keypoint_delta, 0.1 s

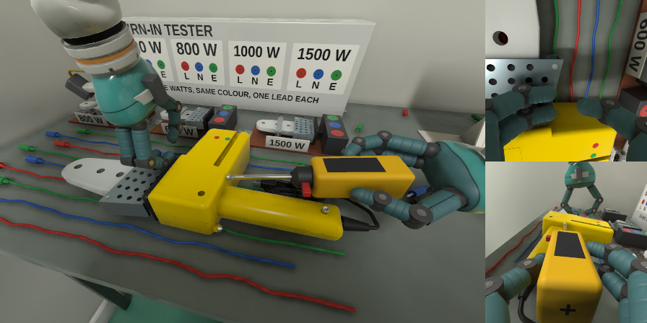R 146 168 171, -98 14 12, 9 -19 98, 36, tips 0 -26 144, 12 28 145, -12 24 146. L -124 188 257, 8 96 25, 22 -26 94, 20, tips 0 19 130, 12 -18 131, -12 -17 132. Base. Head 14 40. Camera 248, 0 64 77, 100 0 0

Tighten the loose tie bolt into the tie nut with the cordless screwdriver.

R500497501501498513498504484t500540478i500467488m500467485 L502516492499495515495503493i500501500m500476507 B500500500
